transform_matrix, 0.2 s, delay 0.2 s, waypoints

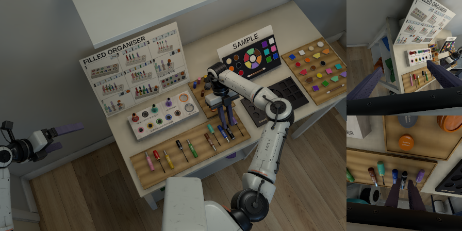R 333 -482 43, -56 13 -82, -22 -98 0, 21. L 607 65 262, 9 -67 -74, -21 -74 64, 128. Base. Camera 105 -12 1284, 30 -23 -92, -62 -78 -1
right matrix: 0.802 -0.221 -0.556 0.333 -0.179 -0.975 0.129 -0.482 -0.570 -0.004 -0.821 0.043; gripper: 0.021
left matrix: 0.974 -0.207 0.090 0.607 -0.096 -0.740 -0.665 0.065 0.204 0.640 -0.741 0.262; gripper: 0.128
base: 0.000 0.000 0.000

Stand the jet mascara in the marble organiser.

right matrix: 0.802 -0.221 -0.556 0.333 -0.179 -0.975 0.128 -0.482 -0.570 -0.003 -0.821 0.037
left matrix: 0.974 -0.207 0.090 0.607 -0.096 -0.740 -0.665 0.064 0.204 0.640 -0.741 0.262
